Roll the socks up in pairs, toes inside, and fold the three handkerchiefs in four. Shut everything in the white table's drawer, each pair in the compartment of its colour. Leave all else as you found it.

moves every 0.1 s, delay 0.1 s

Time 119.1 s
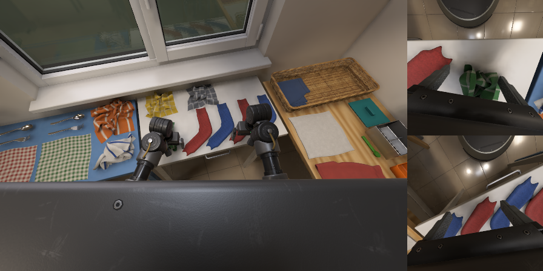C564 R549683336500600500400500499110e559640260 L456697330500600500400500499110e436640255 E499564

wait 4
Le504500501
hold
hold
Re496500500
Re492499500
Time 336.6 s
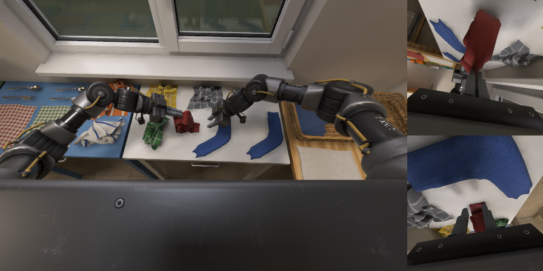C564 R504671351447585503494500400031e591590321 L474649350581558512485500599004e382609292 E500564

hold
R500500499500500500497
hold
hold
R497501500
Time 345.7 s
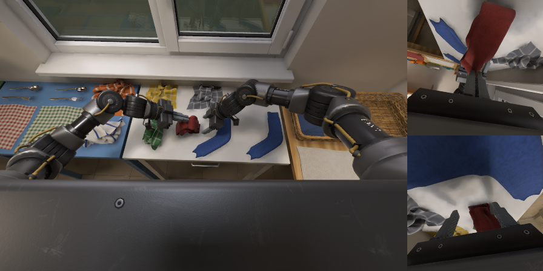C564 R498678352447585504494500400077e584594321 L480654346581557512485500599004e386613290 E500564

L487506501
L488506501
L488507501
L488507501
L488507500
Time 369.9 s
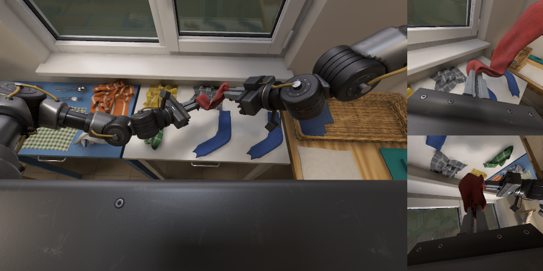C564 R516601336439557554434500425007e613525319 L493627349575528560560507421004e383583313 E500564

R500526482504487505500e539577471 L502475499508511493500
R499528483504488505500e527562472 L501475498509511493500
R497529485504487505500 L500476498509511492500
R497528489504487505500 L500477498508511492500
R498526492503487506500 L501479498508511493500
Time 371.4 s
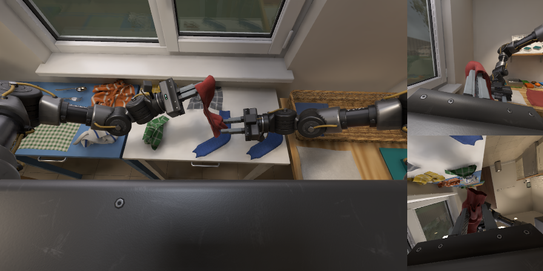C564 R515636327402522501499500400037e626577305 L498598342594472521528524407004e382583313 E500564

R517514505499490507500 L502497494501502496500
R514510504499493505500 L502498495501502497500
R507504502500497503500
hold
hold
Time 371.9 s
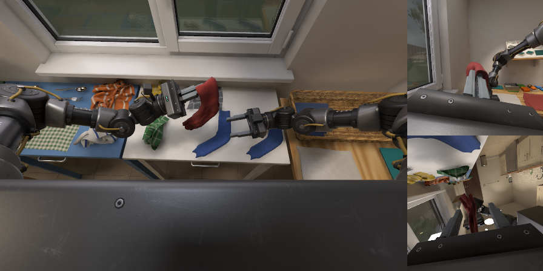C564 R522643330402511486514500401060e622584305 L499596339593466517526525407004e383585312 E500564

hold
hold
hold
hold
hold
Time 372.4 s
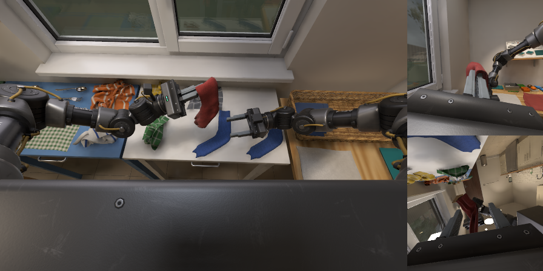C564 R522643330402510486514500401060e622584305 L499596339593466517526525407004e383585313 E500564

hold
hold
hold
hold
hold
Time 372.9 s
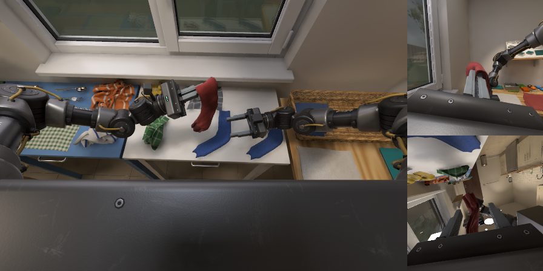C564 R522643330402510486514500401060e622584305 L499596339593466517526525407004e383585313 E500564

hold
hold
hold
hold
hold
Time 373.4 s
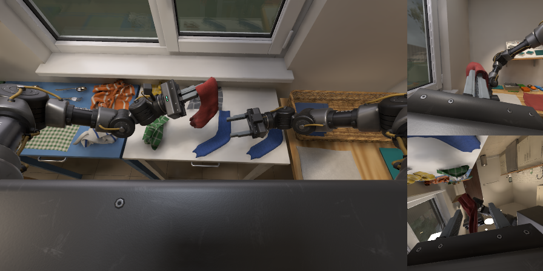C564 R522643330402510486514500401060e622584305 L499596339593466517526525407004e383585313 E500564

hold
hold
hold
hold
hold
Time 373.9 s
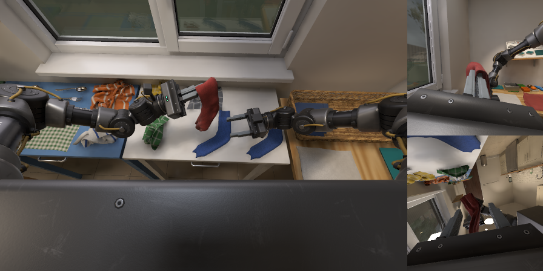C564 R522643330402510486514500401060e622584305 L499596339593466517526525407004e383585313 E500564

hold
hold
hold
hold
hold
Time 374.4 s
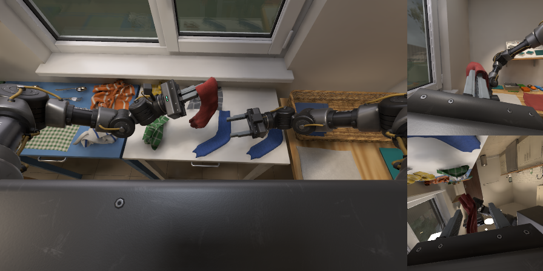C564 R522643330402510486514500401060e622584305 L499596339593466517526525407004e383585313 E500564

hold
hold
hold
hold
hold
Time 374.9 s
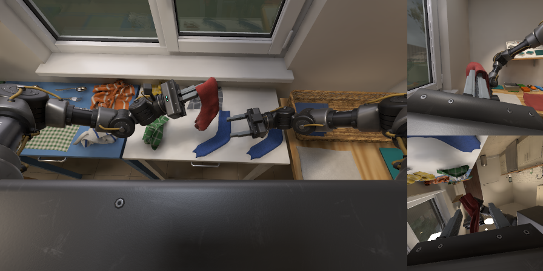C564 R522643330402510486514500401060e622584305 L499596339593466517526525407004e383585313 E500564

hold
hold
hold
hold
hold
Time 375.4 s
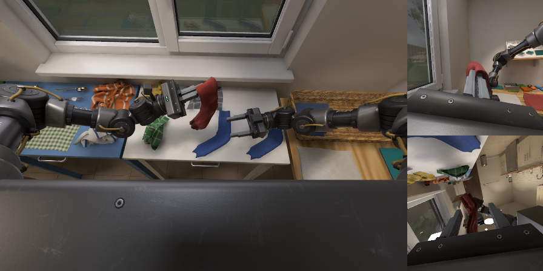C564 R522643330402510486514500401060e622584305 L499596339593466517526525407004e383585313 E500564

hold
hold
hold
hold
hold
